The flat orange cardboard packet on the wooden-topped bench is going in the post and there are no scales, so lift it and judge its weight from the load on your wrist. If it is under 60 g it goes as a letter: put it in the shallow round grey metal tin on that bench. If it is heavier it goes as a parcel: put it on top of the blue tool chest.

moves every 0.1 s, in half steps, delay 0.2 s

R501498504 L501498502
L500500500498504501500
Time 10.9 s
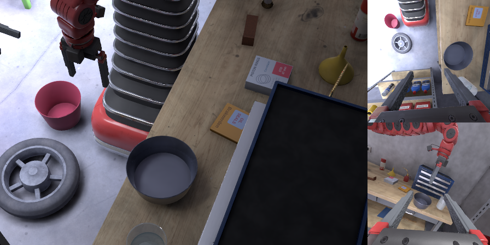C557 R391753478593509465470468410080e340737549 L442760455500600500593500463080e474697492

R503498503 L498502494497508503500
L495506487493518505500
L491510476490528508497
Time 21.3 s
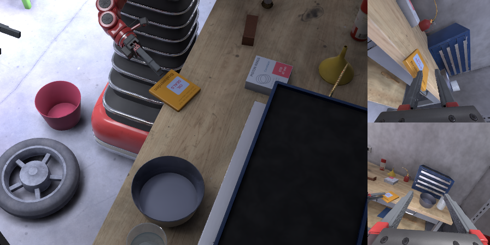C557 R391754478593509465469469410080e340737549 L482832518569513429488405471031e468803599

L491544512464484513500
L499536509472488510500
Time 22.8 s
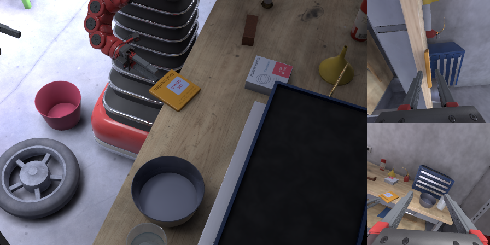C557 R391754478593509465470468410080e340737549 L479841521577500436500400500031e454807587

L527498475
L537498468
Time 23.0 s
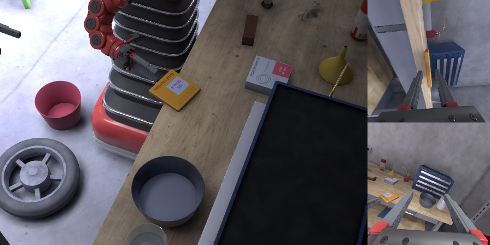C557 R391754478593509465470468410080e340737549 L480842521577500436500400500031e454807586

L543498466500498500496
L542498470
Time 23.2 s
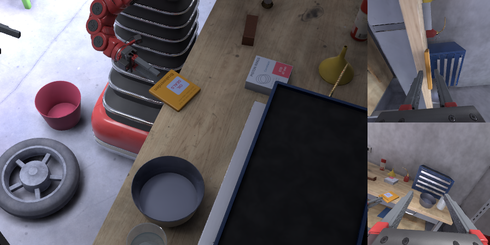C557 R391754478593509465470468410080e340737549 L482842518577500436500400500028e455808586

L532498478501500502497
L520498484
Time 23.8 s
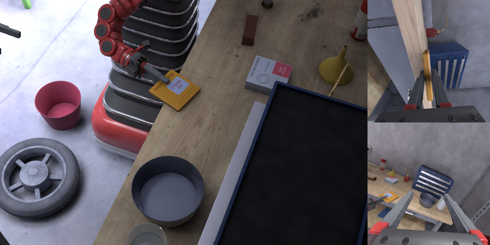C557 R391754478593509465470468410080e340737549 L489842513577500437500400500018e461810584

L503498501500500500497
hold
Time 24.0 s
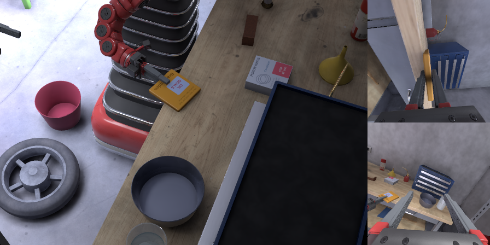C557 R391754478593509465469469410080e340737549 L489842513577500437500400500015e462810584

L503498501500500500497
hold
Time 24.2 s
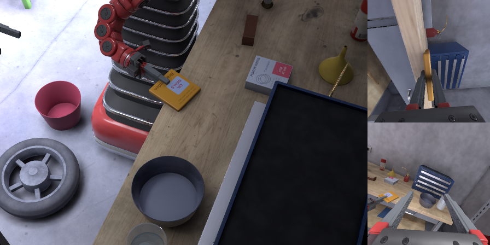C557 R391754478593509465470469410080e340737549 L489842513577500437500400500014e462810584

L501500502500500500497
L501500502500500500497
L503498501500500500497
L503498501498500501497
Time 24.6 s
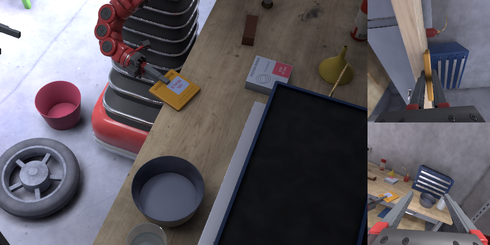C557 R391754478593509465470469410080e340737549 L489842513577500437500400500014e461810584

L503498501498500501497
L503498501500500500497
L503498501500500500497
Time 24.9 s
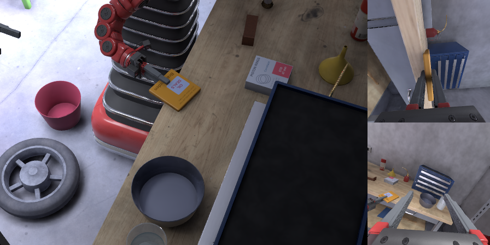C557 R391754478593509465470469410080e340737549 L489842513577500437500400500014e462810584

L503498501500500500497
L501496502500500500497
L503488501500500500497
L504476499500500500497e502494512
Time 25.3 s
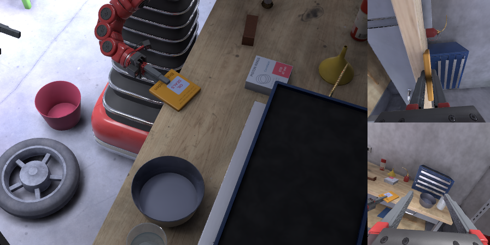C557 R391754478593509465470469410080e340737549 L489842513577500437500400500014e462810584

L507462495500500500497
L514450493500500500497
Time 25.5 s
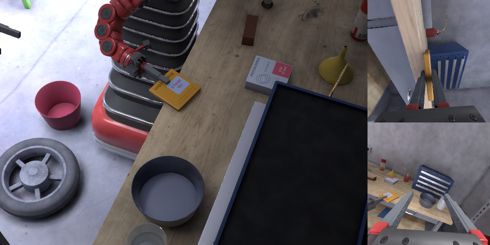C557 R391754478593509465470469410080e340737549 L489841513577500437500400500014e462810584

L519442487500500500497
L521446486497500499497
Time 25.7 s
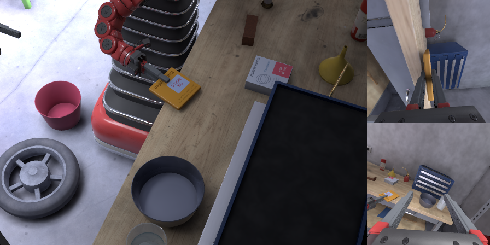C557 R391754478593509465470469410080e340737549 L490837512578500437500400499014e463809587

L517456488497500499497
L514470493497500499497
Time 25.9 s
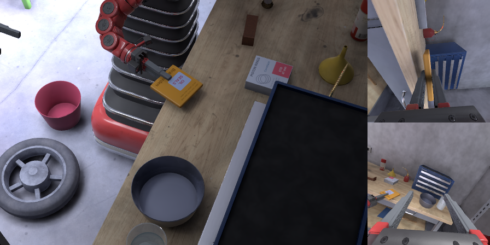C557 R391754478593509465470468410080e340737549 L491834511577501437500400499014e464808588

L508484497499500498497
L504492501500500500497
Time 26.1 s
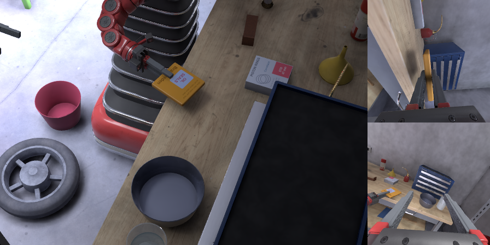C557 R391753478593509465470468410080e340737549 L492830510578500437500400500014e466808589

L503496501500500500497
L503498501500500500497
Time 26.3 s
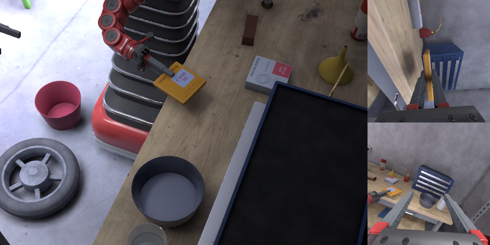C557 R391754478593509465470469410080e340737549 L493828509578500437500400500014e467808589

L501498502500500500497
L500498500500500500497
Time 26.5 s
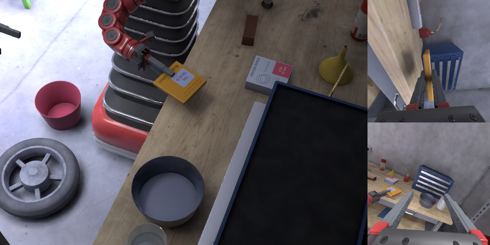C557 R391754478593509465470469410080e340737549 L493828509578500437500400500014e467807589

L501498502500500500497
L503498501500500500497
L503500501500500500497
L503498501498500501497
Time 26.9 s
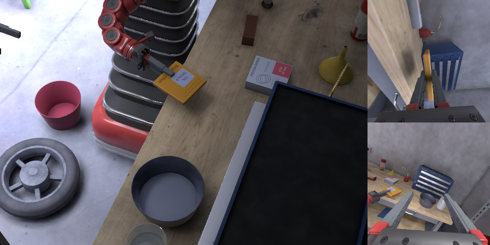C557 R391754478593509465470469410080e340737549 L493828509577500437500400500014e467807589

L503498501498500501497
L503498501500500500497
L503498501500500500497
hold
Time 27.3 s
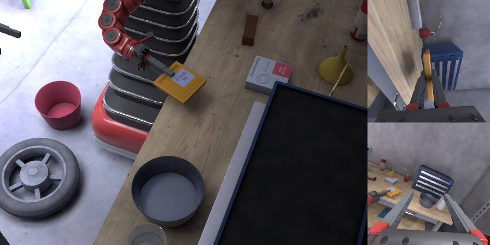C557 R391754478593509465470469410080e340737549 L493828509577500437500400500014e467808589

hold
L500492489503504501497
L499480473508510504497
L498462448513520508500
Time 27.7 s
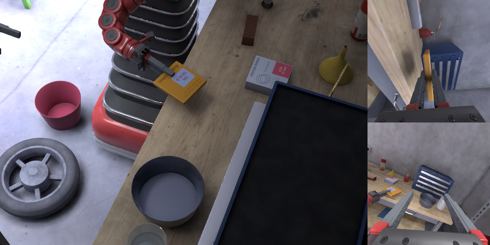C557 R391754478593509465470469410080e340737549 L493828509577500437500400500014e467808589

L496448425520528510500e517472513
L495438410523536511500e510462509
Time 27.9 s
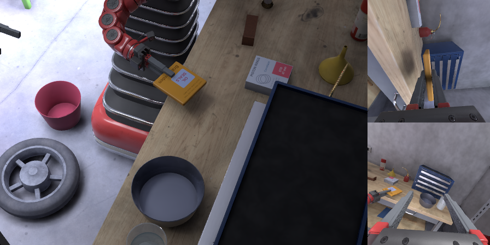C557 R391754478593509465470469410080e340737549 L493827508576502435501400498014e468807589

L496434400525540510500
L496440393526542512500
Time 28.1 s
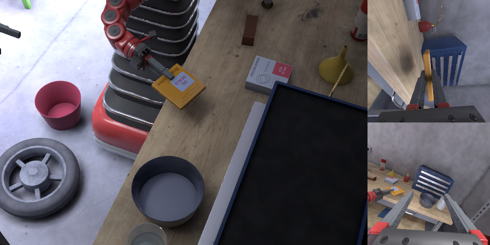C557 R391754478593509465470469410080e340737549 L492823502572508431504400492014e469805590

L498452393526542512500
L499464403521538512500
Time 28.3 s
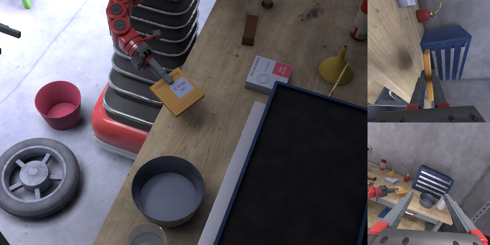C557 R391753478593509465470468410080e340737549 L492817491561519423507402481014e467799590

L502470412516532509500e432432435
L509472418513528508500e462454424
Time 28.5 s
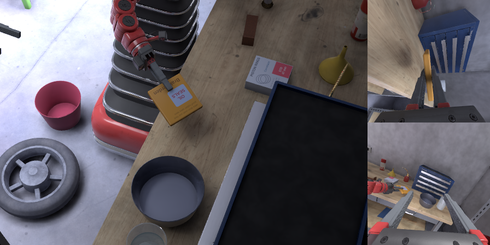C557 R391753478593509465470468410080e340737549 L491814484553526420508404474014e465796588

L509472414513526508500e507490413
L504474409516530509500e550520401
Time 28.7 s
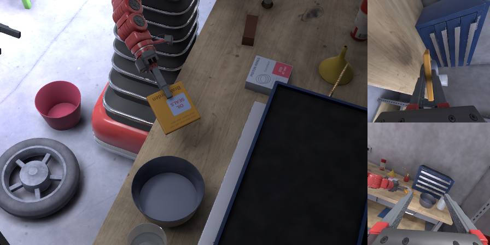C557 R391754478593509465470469410080e340737549 L491812476544533417508406467014e459790583

L496480400521534512500e575528382
L490482389524538513500e585518359
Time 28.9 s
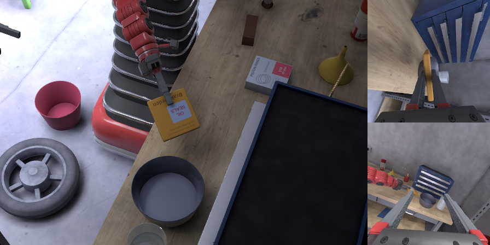C557 R391754478593509465469469410080e340737549 L492809467536538415508408462014e460789572

L492484382526540514500e588498341
L495488381527540511500e584478336
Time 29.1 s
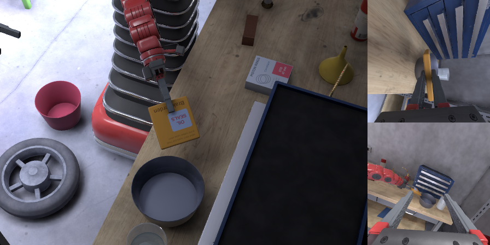C557 R391754478593509465470468410080e340737549 L492808458527545415507411455014e467791561

L500492394525536510500
L503494420520528508500
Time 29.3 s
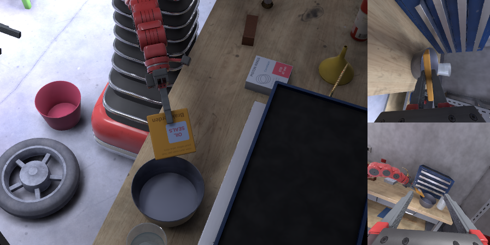C557 R391754478593509465469468410080e340737549 L491807450518550415505414450014e470791554

L505492449511518507500
L502496476506510504497
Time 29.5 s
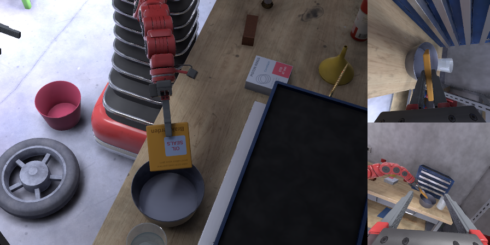C557 R391754478593509465469469410080e340737549 L491807440507557418501418443014e477789541

L502496493503504503497
L500498500501500502497
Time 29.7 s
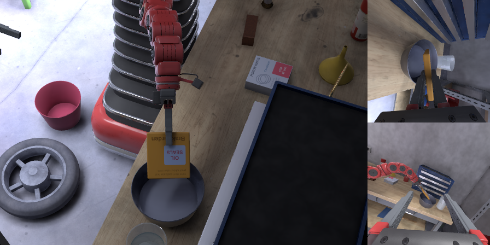C557 R391754478593509465469469410080e340737549 L491807435501561420499420439014e481786533

L501498502501500502497
L501500502500500500497
